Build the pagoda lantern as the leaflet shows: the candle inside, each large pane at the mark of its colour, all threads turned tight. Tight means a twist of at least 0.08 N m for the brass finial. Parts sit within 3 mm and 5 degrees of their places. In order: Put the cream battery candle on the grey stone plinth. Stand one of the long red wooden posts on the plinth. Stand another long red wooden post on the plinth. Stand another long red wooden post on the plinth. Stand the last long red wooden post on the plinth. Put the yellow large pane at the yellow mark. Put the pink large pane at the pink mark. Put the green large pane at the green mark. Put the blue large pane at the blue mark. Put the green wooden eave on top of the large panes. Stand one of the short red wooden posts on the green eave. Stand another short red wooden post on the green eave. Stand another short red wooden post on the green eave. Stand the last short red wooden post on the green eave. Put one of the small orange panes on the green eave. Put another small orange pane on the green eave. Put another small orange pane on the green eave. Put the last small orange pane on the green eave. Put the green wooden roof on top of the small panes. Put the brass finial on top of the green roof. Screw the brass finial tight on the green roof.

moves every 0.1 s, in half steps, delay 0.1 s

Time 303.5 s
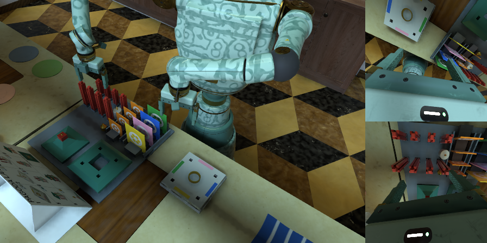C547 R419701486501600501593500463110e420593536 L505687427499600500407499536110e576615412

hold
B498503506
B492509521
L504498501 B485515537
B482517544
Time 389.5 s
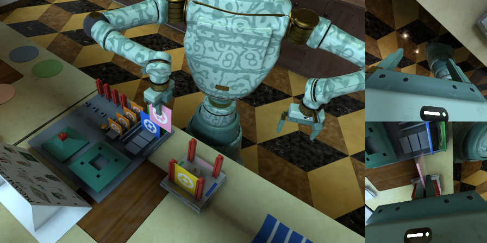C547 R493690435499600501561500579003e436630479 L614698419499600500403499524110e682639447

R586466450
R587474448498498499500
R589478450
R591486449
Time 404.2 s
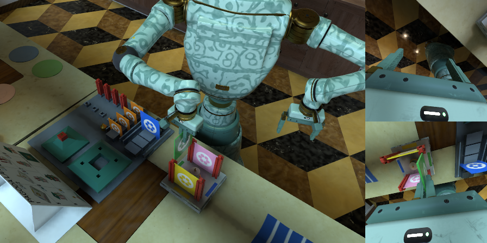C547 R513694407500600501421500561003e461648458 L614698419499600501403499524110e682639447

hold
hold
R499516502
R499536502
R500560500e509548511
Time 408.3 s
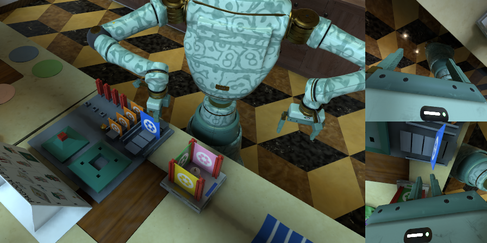C547 R488706443500600500527500596021e433648489 L614698419499600501403499524110e682639447

R471522541500534500500
R471522541500534500500
R475520536500530500500
R481518528502526501500
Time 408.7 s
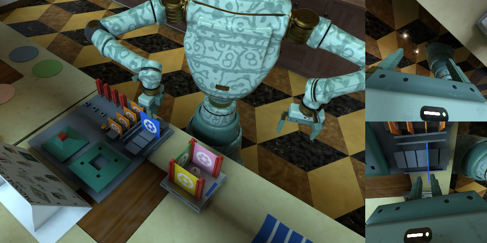C547 R482711452500600500550501586021e429648500 L614698419499600501403499524110e682639447

R488512521503518499500
R491508513500510500500
R495502507500506500500
R498500503500502500500
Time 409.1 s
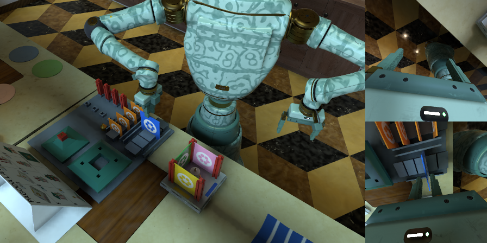C547 R479714456500600500561500580021e427647505 L614698419499600501403499524110e682639447

hold
hold
R502512501
R502528501
R500546500
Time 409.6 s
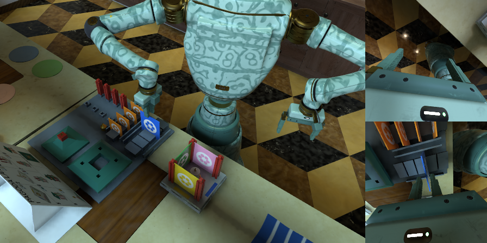C547 R479716456500600500560500580021e427649505 L614698419499600500403499524110e682639447

R498556499500502500500
R500554500
R502544501
R500526500
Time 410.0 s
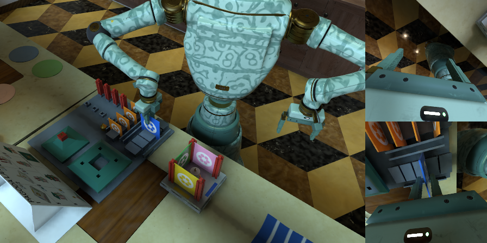C547 R479727456500600501561500579021e429654505 L614698419499600501403499524110e682639447

R500512500
hold
hold
hold
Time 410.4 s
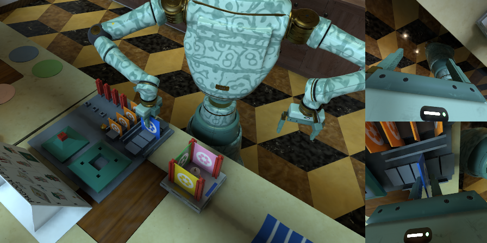C547 R479729456500600500561500579021e429655505 L614698419499600500403499524110e682639447

R499500502500500500479
hold
hold
hold
hold
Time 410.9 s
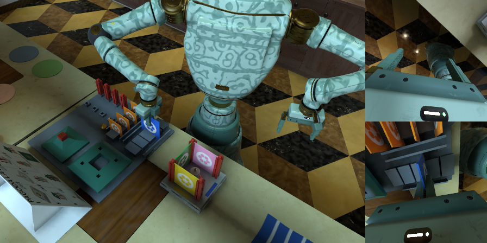C547 R479729456500600501561500579003e429655505 L614698419499600501403499524110e682639447

hold
R502482501
R502462501500498500500
R501440498500492500500
R504428498500484500500
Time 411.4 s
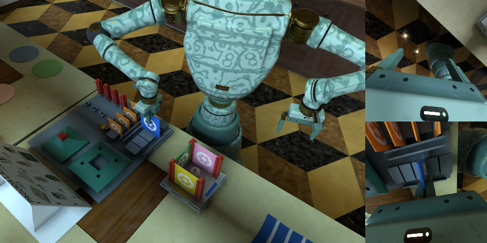C547 R479722456500600500559500581003e428651505 L614698419499600501403499524110e682639447

R508418491500474500500
R513416485500466500500
R523416474501462498500
R531422466501462498500
